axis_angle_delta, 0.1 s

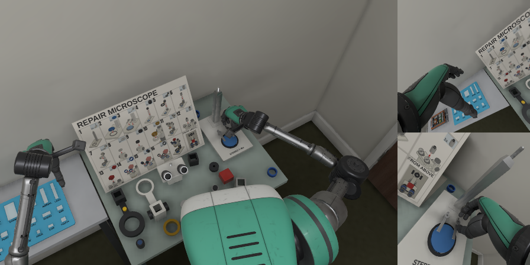R 584 -323 47, 14 0 -99, 99 2 14, 19, tips 15 30 125, 24 64 126, 7 64 125, -9 41 65, -22 39 59. L 540 296 341, 0 0 -100, -100 0 0, 96, tips 15 12 123, 21 -106 124, 4 -106 125, -13 -107 122, -28 -104 102. Base. Camera -44 184 1229, 47 -27 -84, -48 -88 2

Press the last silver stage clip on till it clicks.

right position: 0.0 0.0 0.0; rotation: 0.39 -0.92 -0.01 0.4; gripper: 1.9; thumb: 0.0 0.0 0.0; index: 0.0 0.0 0.0; middle: 0.0 0.0 0.0; ring: 0.0 0.0 -0.1; little: 0.0 0.0 0.0
left position: 0.0 0.0 0.0
base: 0.0 0.0 0.0
